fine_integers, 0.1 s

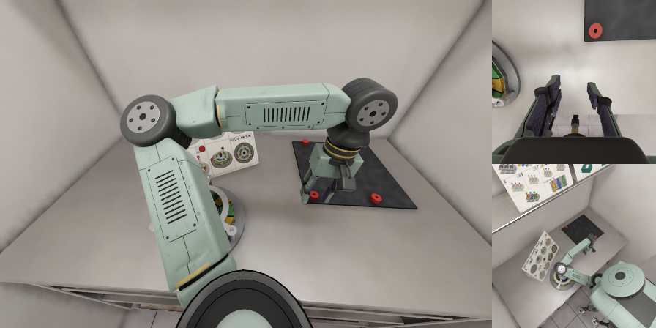R 498 -195 149, -1 3 -100, -13 -99 -3, 46. Base. Camera 239 -3 509, 73 -2 -68, -2 -100 0
49768,-19514,14890,-31015,2007,259,4583,0,0,0

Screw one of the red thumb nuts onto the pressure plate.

49757,-19466,14913,-31020,2013,251,4583,-244,-3718,-145
